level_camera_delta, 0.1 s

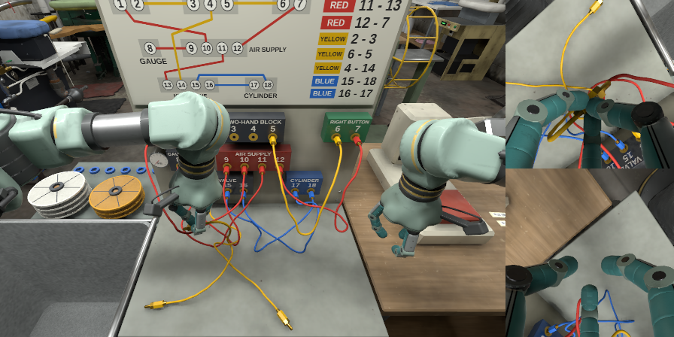R 290 437 292, 13 99 4, -93 14 -33, 28, tips 0 -22 147, 19 11 147, -19 11 147. L -120 419 319, -16 99 0, -98 -16 13, 2, tips 0 4 142, 11 -3 145, -11 -3 145. Base. Head 0 40. Camera 1536, 0 65 76, 100 0 0

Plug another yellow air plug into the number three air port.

R500500500500500500501t500500500i500500500m500501500 L529451546518563501498t500494497i482508488m518507489 B500500500
